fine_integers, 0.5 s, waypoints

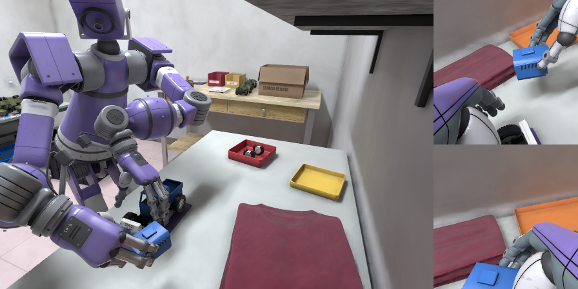R 556 -287 129, 7 68 -73, 99 -11 0, 46, tips 15 17 124, 24 77 126, 6 78 125, -10 44 56. L 434 -203 97, 5 -22 -97, -98 -22 0, 96, tips 16 13 123, 21 -107 124, 4 -106 125, -13 -107 122. Base. Camera 870 -490 475, -54 75 -39, 81 59 2
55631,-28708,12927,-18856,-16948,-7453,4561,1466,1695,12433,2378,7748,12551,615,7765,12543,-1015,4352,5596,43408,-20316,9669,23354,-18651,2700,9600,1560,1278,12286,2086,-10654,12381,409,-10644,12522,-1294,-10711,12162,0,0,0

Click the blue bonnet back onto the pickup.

49806,-26934,13799,-17071,-18678,-6538,3072,1866,5495,11233,2154,5737,12110,518,5744,11906,-1014,4360,5598,43572,-15218,15724,21895,-17743,5984,9600,1590,1274,12309,2062,-10637,12365,415,-10666,12518,-1287,-10707,12166,2,0,0
